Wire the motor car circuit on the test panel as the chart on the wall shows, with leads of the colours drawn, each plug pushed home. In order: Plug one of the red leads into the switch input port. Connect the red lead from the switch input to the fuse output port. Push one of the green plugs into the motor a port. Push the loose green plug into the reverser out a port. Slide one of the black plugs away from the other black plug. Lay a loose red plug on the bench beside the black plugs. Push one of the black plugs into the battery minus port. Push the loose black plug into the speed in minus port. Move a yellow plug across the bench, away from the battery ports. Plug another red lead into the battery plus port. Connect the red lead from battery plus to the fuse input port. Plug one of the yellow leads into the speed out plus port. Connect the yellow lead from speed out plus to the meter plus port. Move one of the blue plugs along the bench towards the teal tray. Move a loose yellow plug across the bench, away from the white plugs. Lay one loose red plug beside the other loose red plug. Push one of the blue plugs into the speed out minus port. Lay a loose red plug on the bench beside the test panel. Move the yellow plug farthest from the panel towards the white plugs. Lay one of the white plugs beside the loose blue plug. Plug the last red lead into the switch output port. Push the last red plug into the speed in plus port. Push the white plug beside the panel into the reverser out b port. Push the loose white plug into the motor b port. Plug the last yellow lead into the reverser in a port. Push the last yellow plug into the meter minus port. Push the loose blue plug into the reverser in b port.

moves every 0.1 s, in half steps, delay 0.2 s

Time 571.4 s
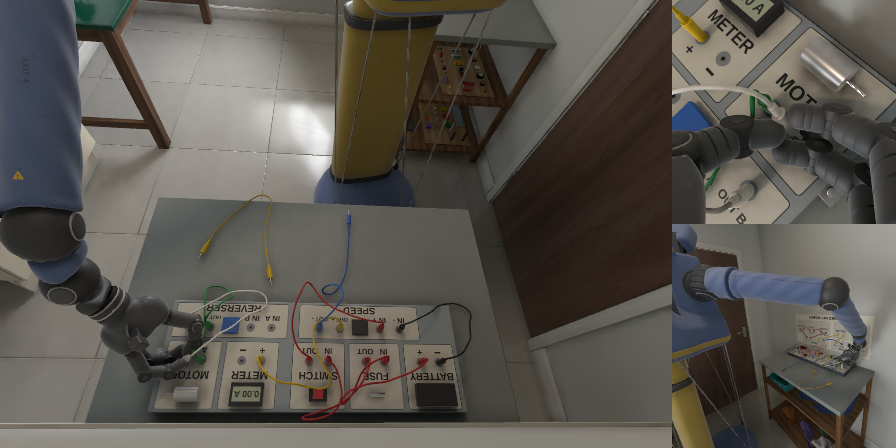C559 R441685282548583472428519434000t500489659i515511661m485501658e404551403

R483502506509508507500
hold
hold
R489504509
hold
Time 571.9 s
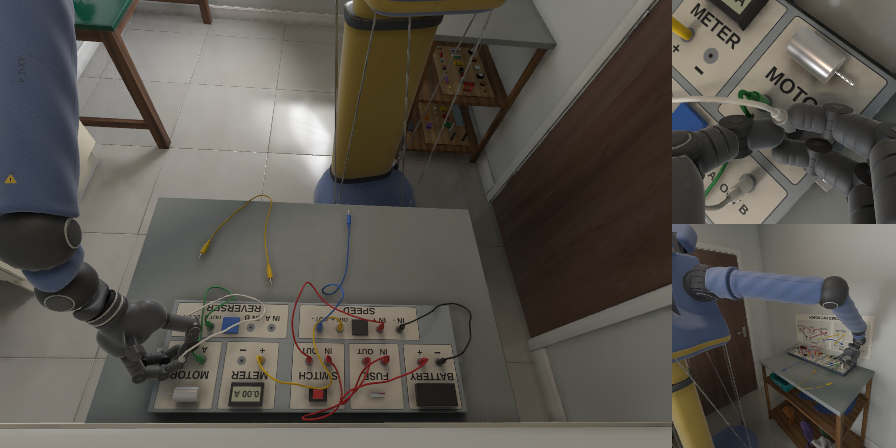C559 R439684282542588476423520439000t500489660i515512662m485501658e406550400

hold
hold
hold
hold
R498500504502502502500t500513491i500486492m500496497
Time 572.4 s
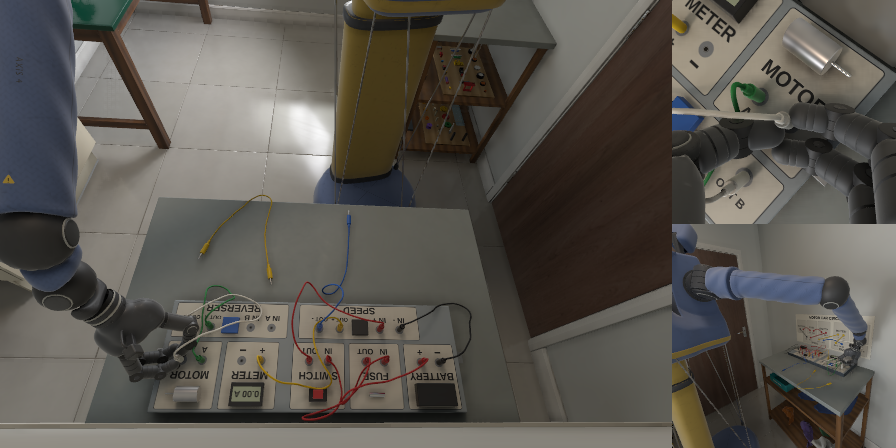C559 R438685282541588476423520439000t500489660i515513662m485501658e405550400

R497502506504502502500t500518487i500481489m500492494
R497506506505500507500t500519487
R499510504505498511500m500492495
R499514504506496515500
R498512504508496519500
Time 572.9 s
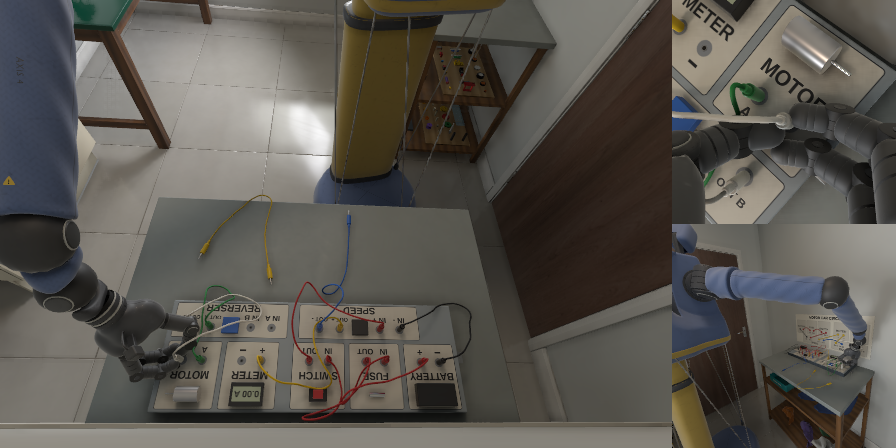C559 R438685282539589478422519440000t500489659i515513662m485500657e406550399

R498518504509496521500
R498522504511494522500
R498520504508496515500
R496518503505498509500
R493514505503500506500
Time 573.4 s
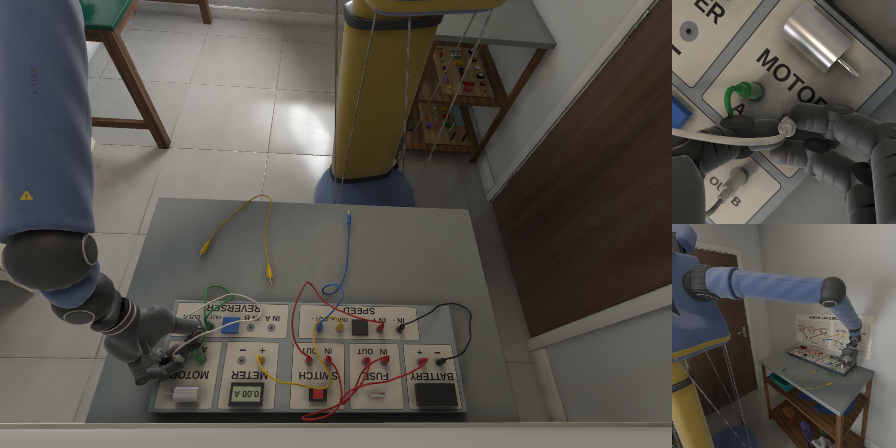C559 R438688282526595485423511437000t500490658i515513661m485499657e412549392

R493512505
hold
hold
R493508505t500514491i500485491m500497497
R495502505t500498498i500500497m500512502
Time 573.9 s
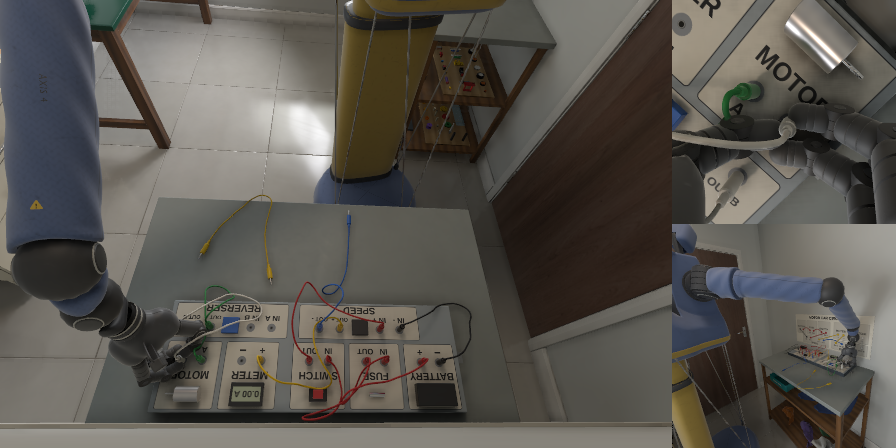C559 R438689282522597487423509437000t500490658i515513661m485499656e414549389

R495496505t500481502i500517500m500529505
R495486505t500476504m500535505
R497474506t500475504i500521502m500533506
R499464504t500483501i500512500m500525503e501486496
R499452504t500489499i500506500m500509501e498480498
